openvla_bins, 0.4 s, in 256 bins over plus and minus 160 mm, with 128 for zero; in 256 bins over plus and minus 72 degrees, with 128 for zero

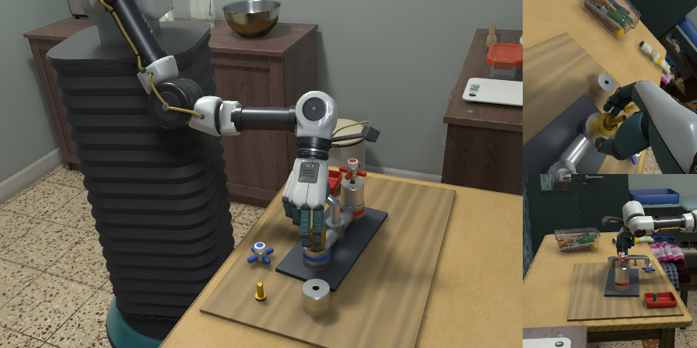R 101 109 983, 7 86 50, -27 50 -82, 42, tips 14 18 125, 24 75 125, 6 75 125, -9 41 57, -22 41 52. Base. Camera 682, -7 -86 -50

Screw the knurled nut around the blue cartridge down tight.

128 128 128 123 63 90 111 128 128 128 128 128 128 128 128 128 128 128 131 128 128 131 128 128 128
